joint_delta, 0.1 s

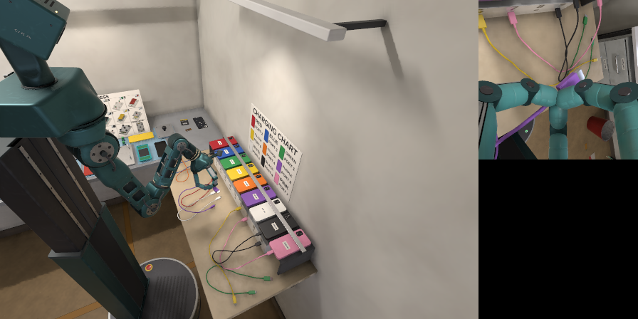R joints -47 7 135 -18 -107 131, 390 145 258, 44 -49 -75, -38 -86 33, 0, tips 0 -9 137, 5 3 135, -8 5 137. Torso joints 822. Base. Camera 445 -524 1016, 5 74 -67, 100 -4 3

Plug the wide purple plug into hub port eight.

R574468504637529509500t500512491i487493489m516491486 B500500500
